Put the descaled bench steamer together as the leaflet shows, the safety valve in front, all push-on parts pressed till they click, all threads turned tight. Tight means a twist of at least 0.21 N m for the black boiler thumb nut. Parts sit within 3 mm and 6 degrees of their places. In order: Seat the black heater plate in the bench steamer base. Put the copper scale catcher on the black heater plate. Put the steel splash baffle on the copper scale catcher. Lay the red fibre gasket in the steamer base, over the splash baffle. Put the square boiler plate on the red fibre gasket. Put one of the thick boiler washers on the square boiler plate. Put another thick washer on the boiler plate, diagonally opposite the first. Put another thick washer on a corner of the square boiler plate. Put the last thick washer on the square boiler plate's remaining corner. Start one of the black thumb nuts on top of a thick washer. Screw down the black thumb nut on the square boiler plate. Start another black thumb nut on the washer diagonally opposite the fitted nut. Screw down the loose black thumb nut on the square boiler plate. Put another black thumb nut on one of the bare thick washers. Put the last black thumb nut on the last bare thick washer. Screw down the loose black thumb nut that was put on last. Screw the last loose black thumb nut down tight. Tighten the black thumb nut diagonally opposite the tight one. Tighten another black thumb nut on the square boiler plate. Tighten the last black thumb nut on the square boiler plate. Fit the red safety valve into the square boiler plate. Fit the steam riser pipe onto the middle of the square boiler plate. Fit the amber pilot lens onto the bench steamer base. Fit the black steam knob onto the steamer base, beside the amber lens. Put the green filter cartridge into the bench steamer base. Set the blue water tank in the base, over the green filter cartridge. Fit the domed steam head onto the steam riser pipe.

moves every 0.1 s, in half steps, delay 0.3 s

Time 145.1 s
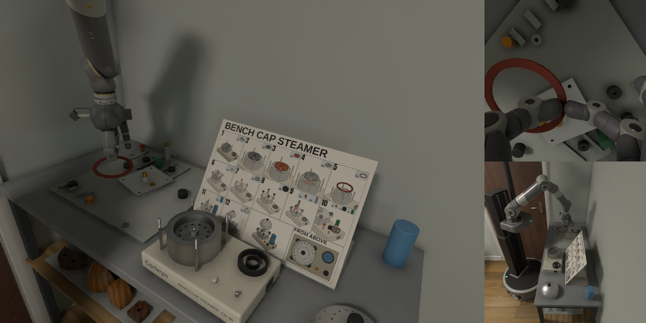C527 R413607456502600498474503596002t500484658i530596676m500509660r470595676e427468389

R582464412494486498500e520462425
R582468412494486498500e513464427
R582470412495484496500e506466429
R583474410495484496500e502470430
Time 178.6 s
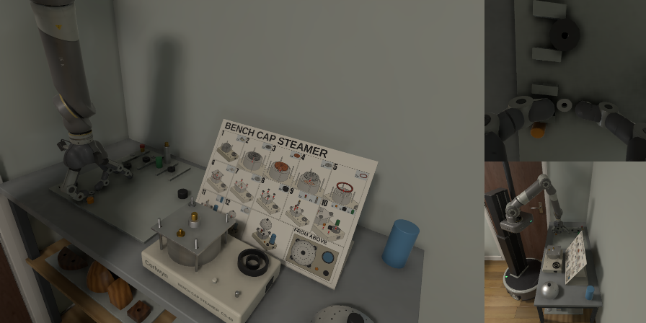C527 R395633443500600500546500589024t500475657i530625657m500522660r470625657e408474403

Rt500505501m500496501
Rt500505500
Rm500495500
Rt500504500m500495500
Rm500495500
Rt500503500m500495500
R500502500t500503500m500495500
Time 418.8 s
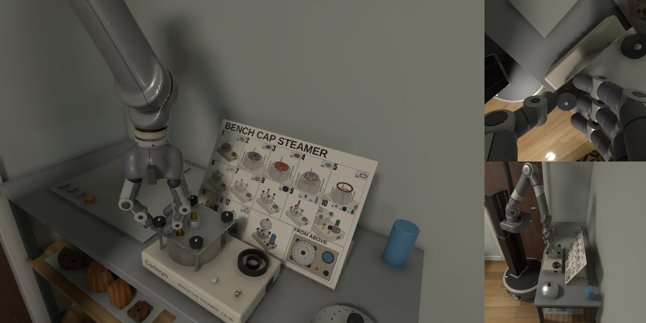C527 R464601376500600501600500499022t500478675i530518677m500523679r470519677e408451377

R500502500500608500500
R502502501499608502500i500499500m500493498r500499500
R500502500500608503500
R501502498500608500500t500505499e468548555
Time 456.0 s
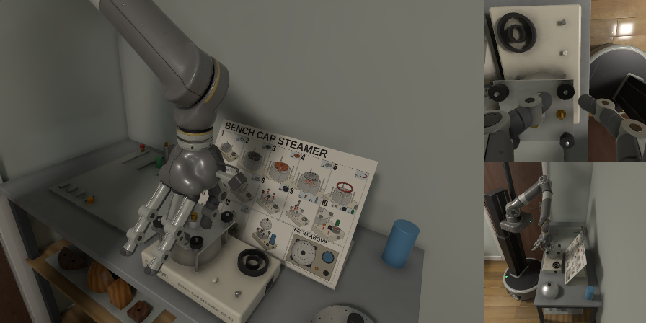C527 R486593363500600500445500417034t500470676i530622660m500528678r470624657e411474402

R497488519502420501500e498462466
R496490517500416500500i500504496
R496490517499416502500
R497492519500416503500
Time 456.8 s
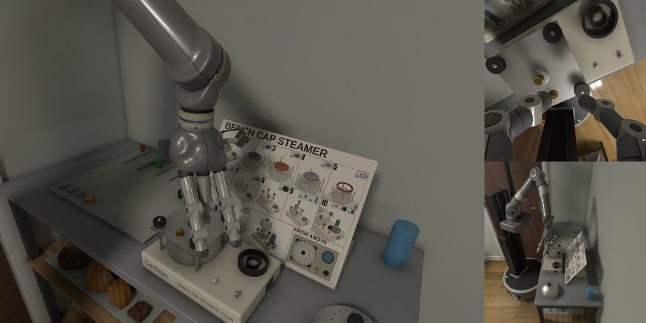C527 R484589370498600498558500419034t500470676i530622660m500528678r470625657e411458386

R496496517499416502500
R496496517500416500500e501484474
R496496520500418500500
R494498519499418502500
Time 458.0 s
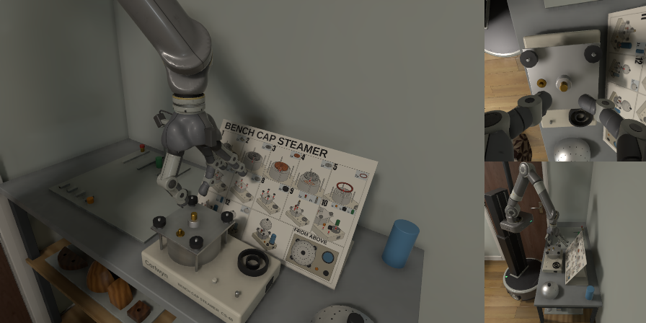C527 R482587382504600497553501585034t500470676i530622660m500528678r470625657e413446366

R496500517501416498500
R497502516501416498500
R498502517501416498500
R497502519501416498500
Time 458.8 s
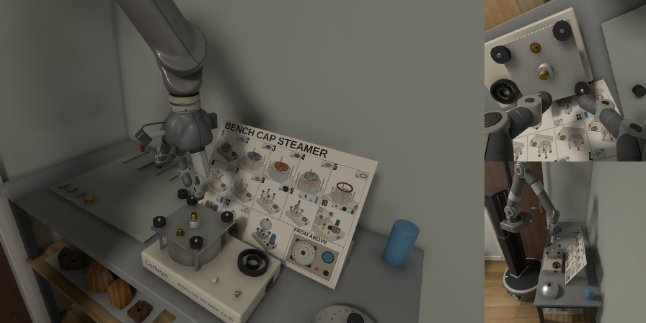C527 R480588390506600505438500578034t500470676i530622660m500528678r470625657e418444358

R498508517503420500500e524508494
R498510517502424501500e528510490
R497512513502434501500e534512482
R499514510503446500500e535512478
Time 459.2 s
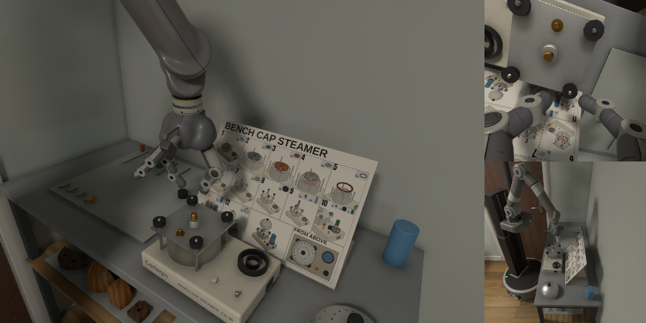C527 R480589394501600509402500518034t500470676i530622660m500528678r470624657e424446354

R499516507503460500500e534512482
R499516507500472500500e532512485
R500510506500486500500e520508489
hold
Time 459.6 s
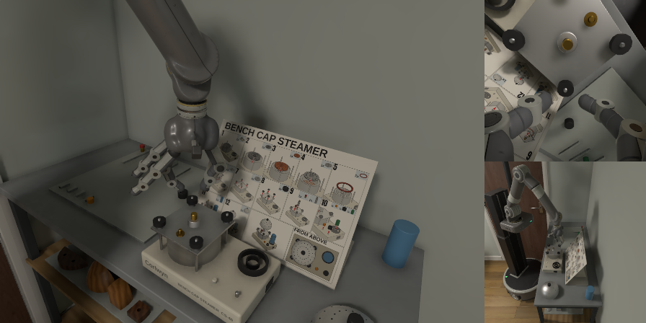C527 R479592397498600509402500478034t500470676i530622660m500528678r470624657e429448351

hold
hold
R498512499
R497522497500502500500e517510499
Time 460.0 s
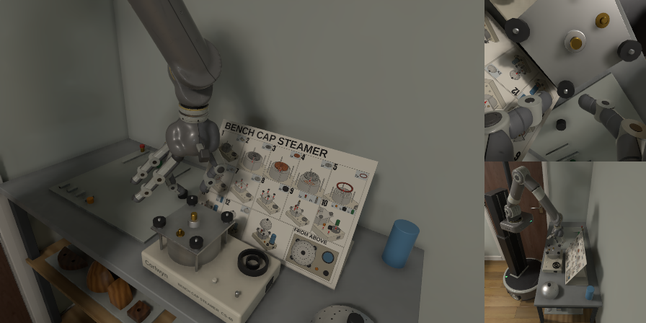C527 R479594398497600509405500469034t500470676i530622660m500528678r470624657e434450349

R497528500e524514494
R500530500e526516494
R500522500e521512494
R500512500e514506493
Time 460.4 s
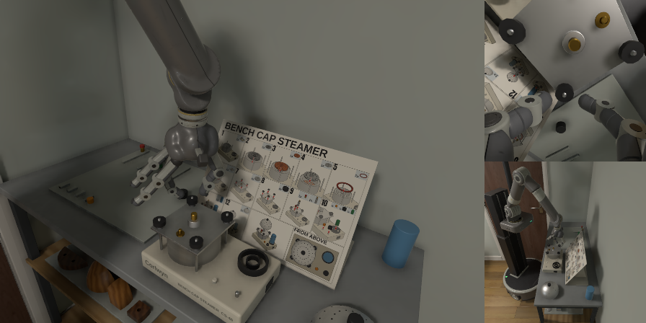C527 R479598397497600509405500470034t500470676i530622660m500528678r470624657e437451348

hold
hold
hold
Rt500505500i500503497m500492500
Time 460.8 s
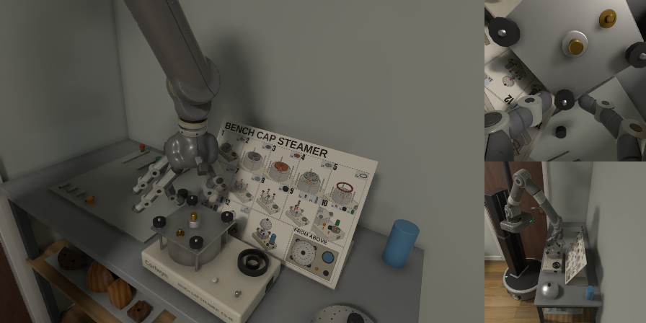C527 R479601397497600509405500470034t500470676i530622660m500528678r470624657e440453348

Rm500490500
Rt500505500m500495500
Rt500501500
Rt500511496i500502498m500483493r500497503
R500502500t500523491i500498501m500465483r500493506
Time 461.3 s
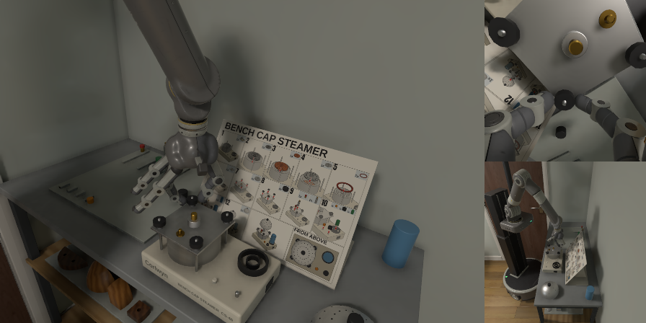C527 R479601397497600509405500470025t500474676i530621660m500522678r470625657e440453348

Rt500531485i500495504m500455474r500493506
Rt500530486i500494505r500492506
Rt500530486i500495503m500456475r500492506
R500500500i500496502r500492506
R500500500500518500500i500496502r500492505e501500493
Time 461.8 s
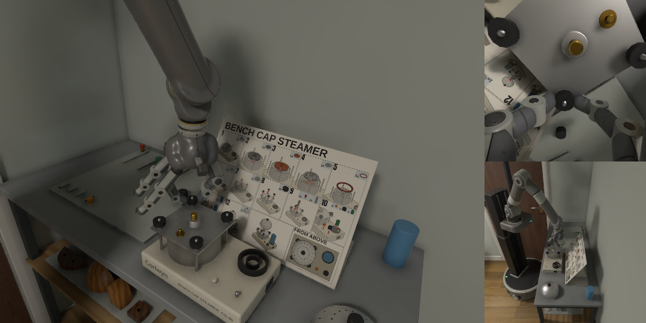C527 R479601397497600509405500470020t500476675i530614666m500519677r470618662e440454348

R498500499500548500500i500492505r500492505
R497500500501570498500i500492505r500492505
R497500500501580498500i500493504r500492505
R499500502500582500500
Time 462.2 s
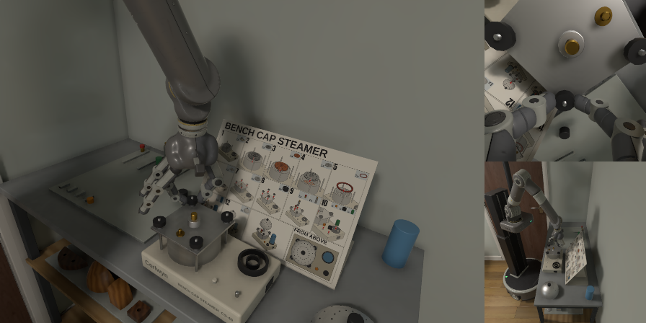C527 R479601397498600510401499487020t500476675i530607670m500519677r470607670e440453347

R499500502499582502500
R499500502498568499500i500497501r500499500
R500500500498536499500
R500500500
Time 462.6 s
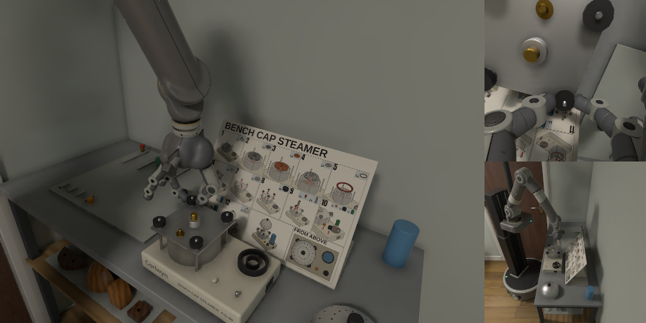C527 R479601398504600509412499547020t500476675i530600674m500519677r470599675e434451354

Ri500497501m500457476r500498501
hold
R500500500500516500500
R500500500500558500500
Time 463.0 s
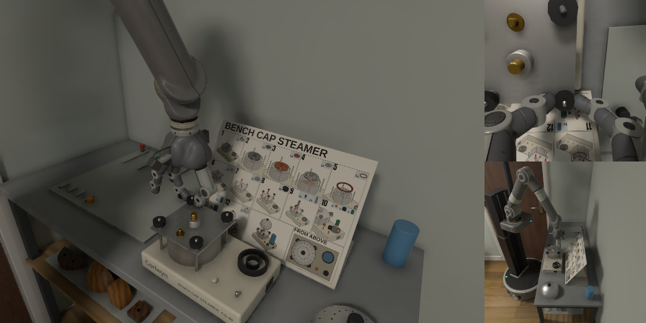C527 R479601398505600508420499561020t500476675i530596676m500519677r470599675e432451357

R499500502498578499500
R499500502498550499500
hold
R500500500500502500500
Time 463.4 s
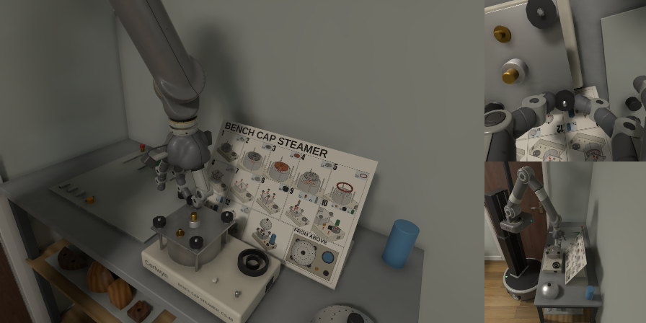C527 R479601398508600506446500584020t500476675i530595676m500520677r470597676e428451361

hold
R500500500498514499500
R500500500498556499500
R499500502500580500500e468506549
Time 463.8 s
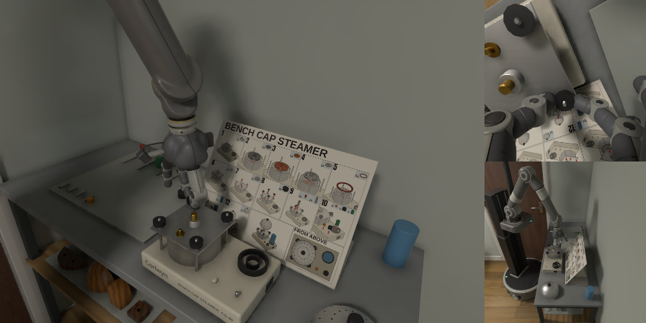C527 R479601398508600505452500588020t500476675i530595676m500520677r470597676e428451362

R500500503500552500500
R500500500500518500500
R500500500
R500500500498500499500
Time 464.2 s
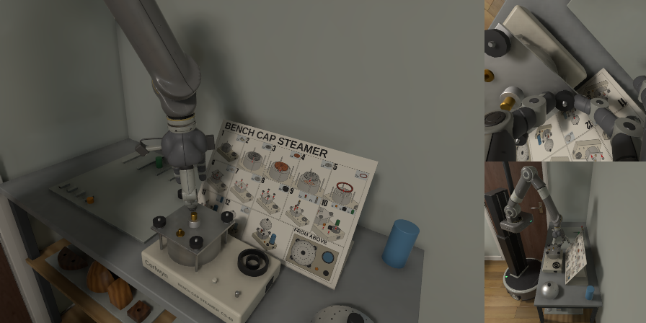C527 R479601398510600501491500600020t500476675i530595676m500520677r470597676e423451369

hold
hold
R502500501500548500500
R502500501499586502500
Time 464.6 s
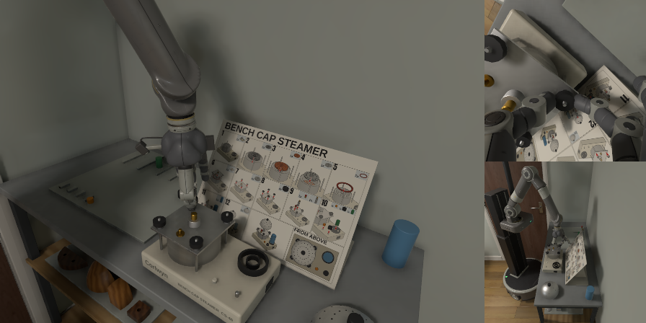C527 R479601398510599501492500600020t500476675i530595676m500520677r470597676e422451369

R502500501499564502500
hold
hold
hold
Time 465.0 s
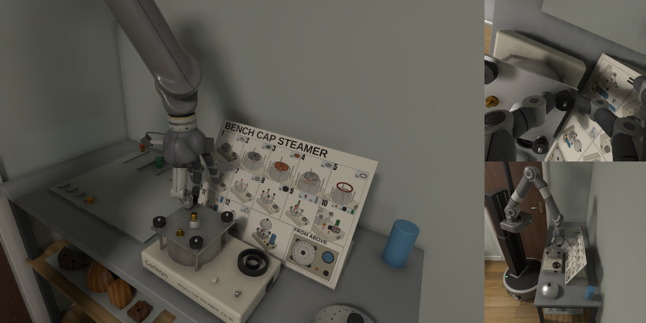C527 R479601398509600497532500595021t500476675i530595676m500520677r470597676e419453375

R500500500498530499500t500529487r500499500
R502500501498556499500
R503500500498540499500
R503500497500514500500t500527488m500459477r500499500
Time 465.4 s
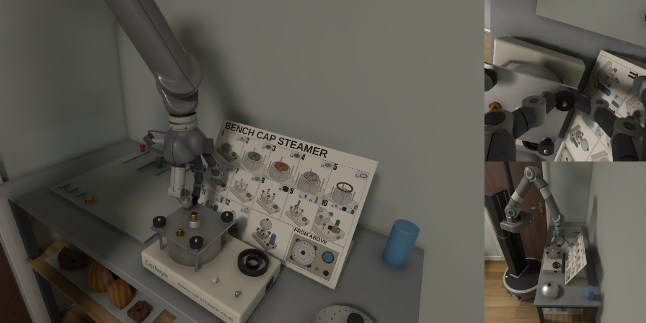C527 R479601398509600496541500591020t500477675i530595676m500520677r470596676e418454376

R501500498
Rt500526488m500460478
Rt500520492m500469485
Rt500507498m500489496
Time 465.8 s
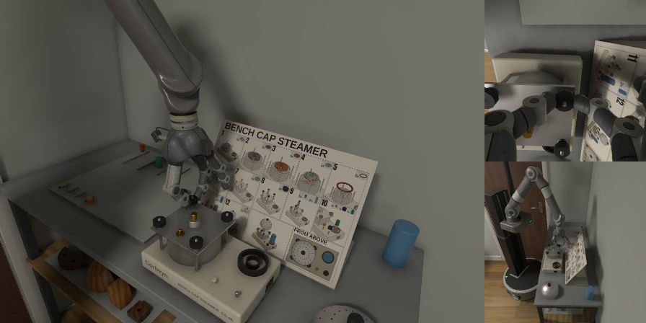C527 R479601398508600495557500582019t500477675i530595676m500519677r470595676e417454379

Rt500499500m500501500
Rt500498500m500502500
Rt500497500m500502500
Rt500496500m500503500
Rt500495500i500514493m500506500r500514493
Rt500497500i500520489r500517491
Ri500522486r500517490
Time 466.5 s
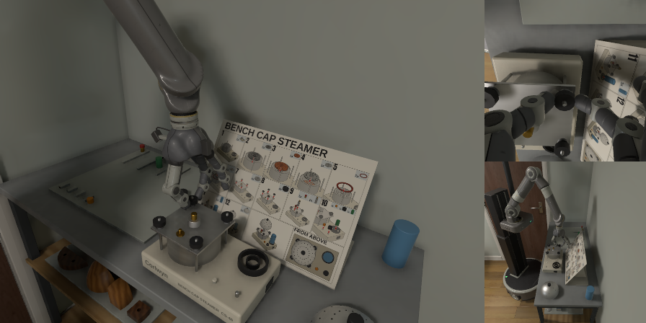C527 R479601398508600495557500582025t500473675i530595676m500522678r470594676e417455379

Ri500515489r500516489
Ri500510492r500513490
R500490500i500506495r500509493
R500480500
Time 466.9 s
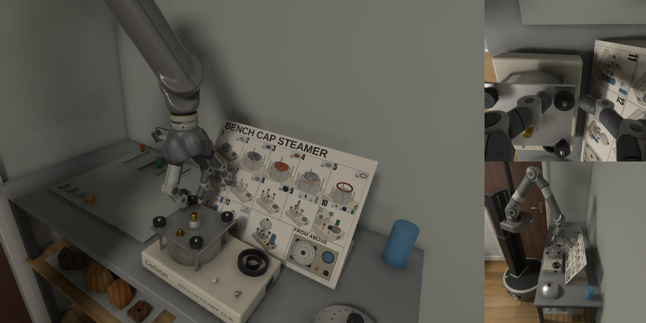C527 R479601398508600494557500582034t500470675i530616664m500528678r470612667e417455379

R500476500i500502498r500502498
R498480499
R500488500r500501499
hold
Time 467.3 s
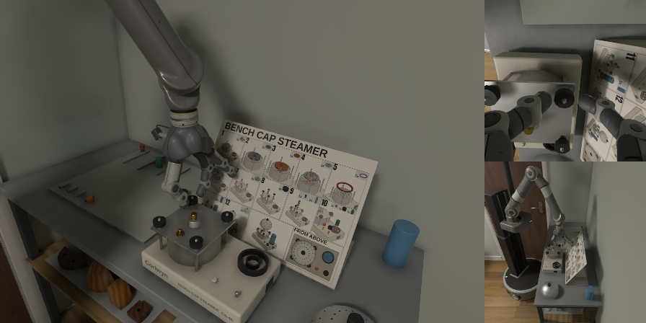C527 R479598398508600495557500582035t500470675i530624658m500528678r470624658e415453377

hold
hold
R492492503500494500500t500501500m500497500r500499501
R481486510500486500500t500508498i500496504m500486496r500495504
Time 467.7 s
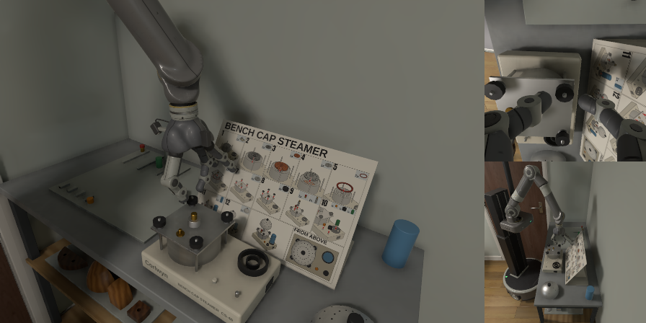C527 R479596398508600495557500582035t500470675i530624657m500528678r470625657e415452376

R469486521498476499500t500503500i500500501m500496499r500499501
R458492530498466499500t500510497i500495504m500486495r500496504
R451496542500458500500t500498501i500501499m500506502r500503498
R444500549501452498500i500504496m500507503
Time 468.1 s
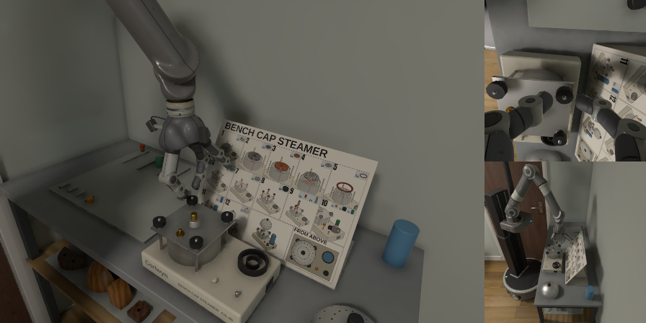C527 R475594401509599495548500588022t500474675i530623658m500519676r470622659e412450375

R438504560500446497500i500503497
R434506570500440497500i500505496r500502498
R435508578501438498500
R435510581503438500500i500505496e486508517
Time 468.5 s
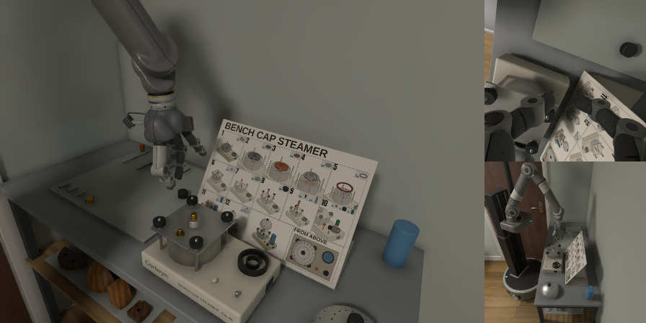C527 R465594410511599498519499598026t500474675i530621660m500523678r470623658e408448373

R438510584503438500500i500504496
R438512587501438498500i500502498
R443512591504438498500
R446514593506440500500
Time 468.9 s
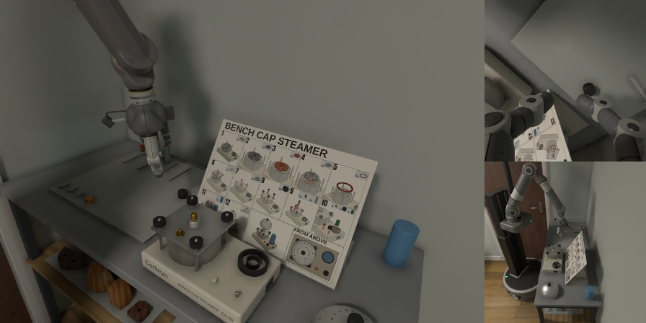C527 R449596430512599505466499594029t500473675i530624658m500525678r470623659e404450377

R449514596504442501500
R450516597503442500500
R453518597503442500500
R455518598504444501500
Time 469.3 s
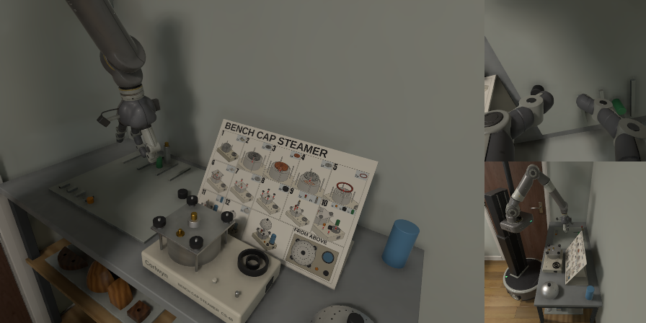C527 R437599450509599512427498568029t500473675i530625657m500525678r470623659e406455384

R458516601504444501500
R461518603504446501500
R462520605504448501500e521562550
R465520605504448501500e516570551
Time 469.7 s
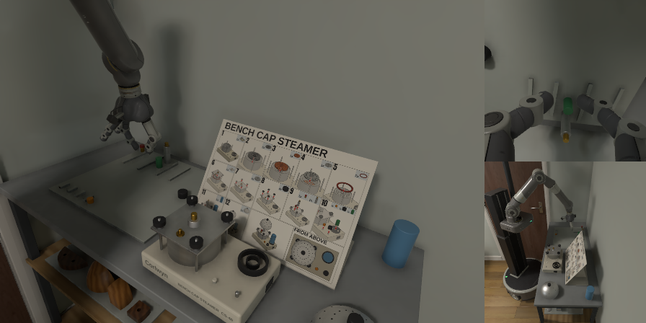C527 R426603473503599516405498530029t500473675i530625657m500525678r470623659e411464394

R466520603504450501500e518578550
R469522600504452501500e515584550
R475522592503458503500e509588548
R479520582503464503500e499586541
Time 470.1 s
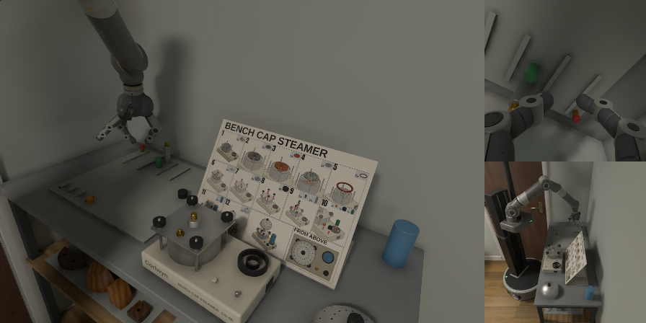C527 R418607496495598517400497491029t500473675i530625657m500525678r470623659e415480405

R482520569504470501500e494580534
R486520556504478501500
R492518540504484501500
R495518527503490500500
